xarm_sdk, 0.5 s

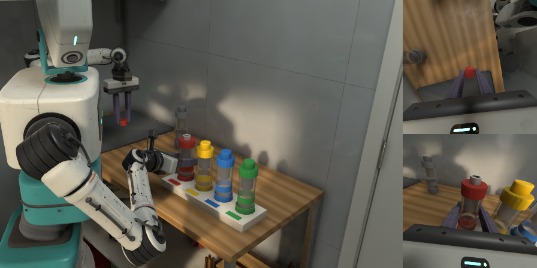R 426 209 946, 74 59 -31, 62 -78 0, 50. L 212 480 1005, 0 1 -100, -91 -42 0, 33. Camera 187 -981 1547, 21 90 -38, 98 -22 4
right.set_servo_cartesian([426.1, 208.6, 946.4, 179.7, -71.8, 39.0])
right.set_gripper_position(335)
left.set_servo_cartesian([211.6, 480.5, 1004.8, -179.9, 0.4, -64.9])
left.set_gripper_position(217)

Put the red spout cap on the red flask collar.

right.set_servo_cartesian([425.8, 208.7, 945.9, 179.6, -71.8, 39.1])
right.set_gripper_position(255)
left.set_servo_cartesian([282.9, 385.9, 1039.3, -179.9, 0.0, -64.9])
left.set_gripper_position(139)
